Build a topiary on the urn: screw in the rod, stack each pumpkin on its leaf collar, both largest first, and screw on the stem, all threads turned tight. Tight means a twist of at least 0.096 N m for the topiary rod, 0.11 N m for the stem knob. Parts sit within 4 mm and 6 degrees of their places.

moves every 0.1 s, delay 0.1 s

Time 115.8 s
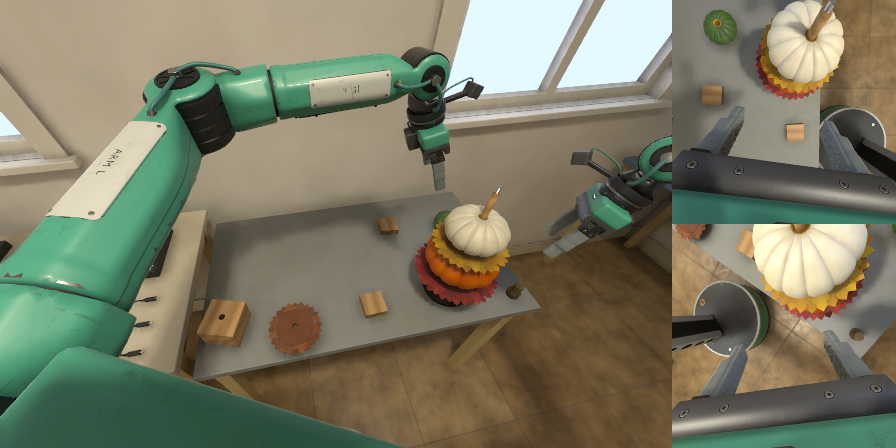C546 R608611343463593502558521579086e653580254 L552592375533594498503497400086e444543349

R443488500493515499500 L457494482499496502500
R443489501493515498500 L457497481499496502500
R443489501494515498500 L457498480500496501500
R443488501494515499500 L456498480500496501500e461496492
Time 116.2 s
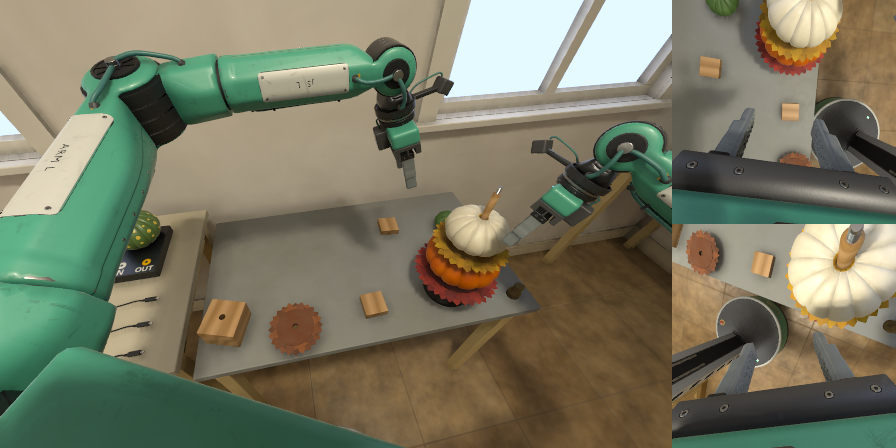C546 R585606342466594500575527561064e648580264 L535589368531595499509496400064e427540347

R442489501494514499500 L456497480499496502500e461495490
R442489501494514498500 L456497481499496502500e461495488
R443489501494515498500 L456497481499496502500e462499487
R443489501494515498500 L456497480499496502500e461499485
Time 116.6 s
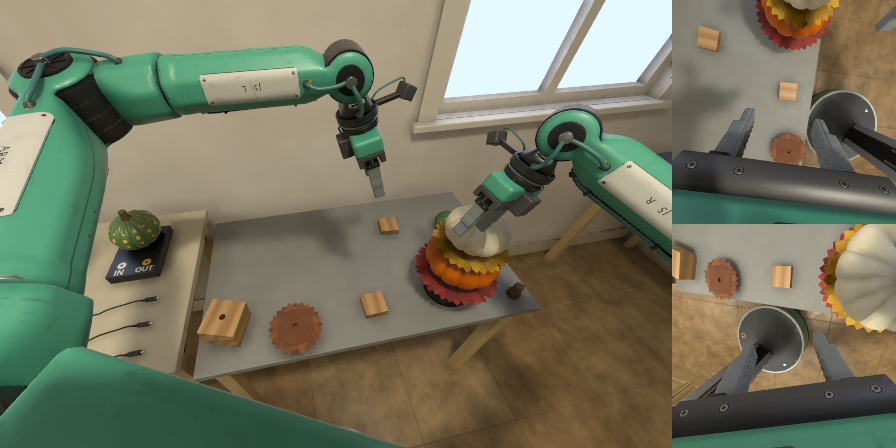C546 R562601343468595499586529542064e640579279 L518588361529596501515496401064e409538343

R443489501495515498500 L457498480500496502500e463501484
R443489501495515498500 L457498480500496502500
R443490501495516498500 L457499480499496502500
R444495501494516498500 L457504479499495502500
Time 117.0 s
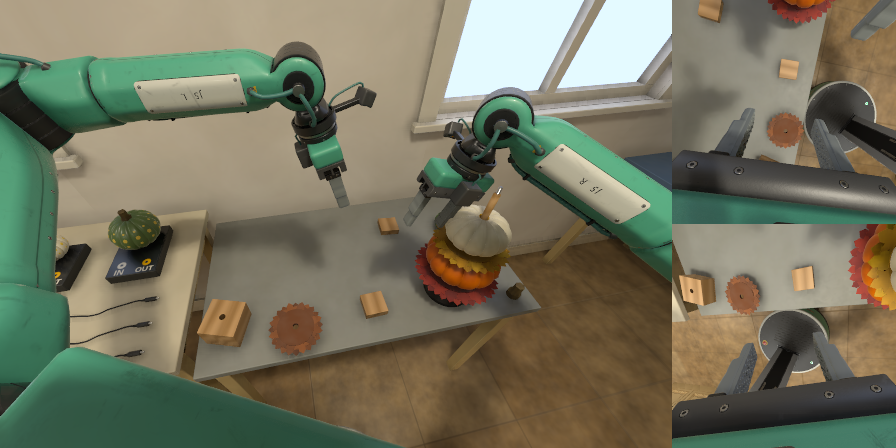C546 R538597344471596498594529520064e626576294 L500587353527596503521497402064e393538336

R446503501494517498500 L458511479500495502500
R451515500494519497500 L461522479500495502500
R460526499494519497500 L466533480499495502500
R470537499495518498500 L472543481499495502500e476518482
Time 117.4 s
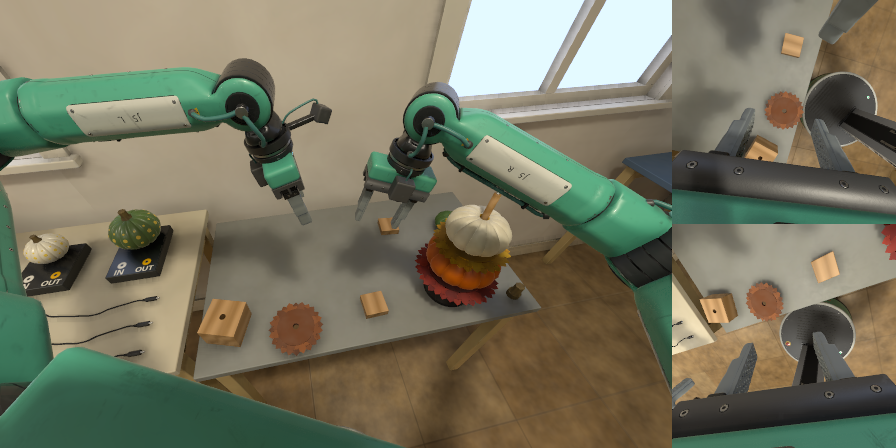C546 R516599345474597496597525494064e610574307 L482592345525597504528497404064e378542326

R479544499495517498500 L479548483500495502500e482517486
R485548499495516498500 L484552484500495502500
R488550498496515497500 L485553485500496502500
R489550498496515497500 L485553486500496501500
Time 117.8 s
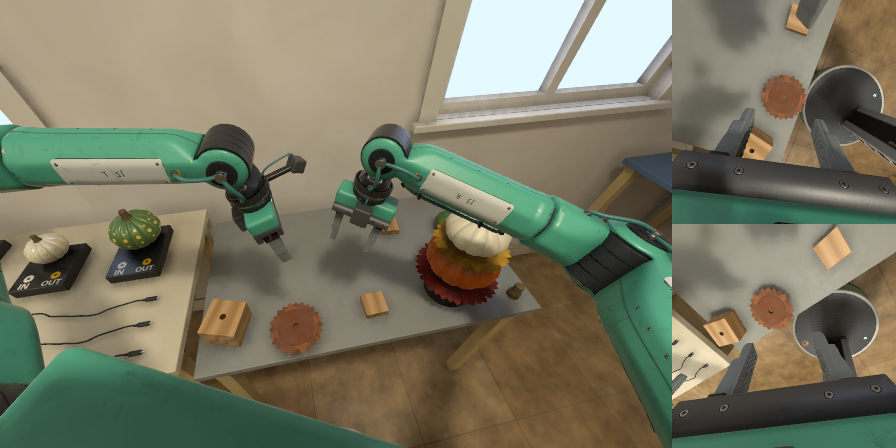C546 R505616344477597495593520468064e601583309 L472612338522597505535497406064e369550320

R489549498496515497500 L485552485500496501500
R489549498497515498500e492515498 L485552485500496502500e494519494
R489551498497515498500e485526495 L486553485501496502500e496518496
R490549499496515497500e482531493 L486552487501495501500e497519495
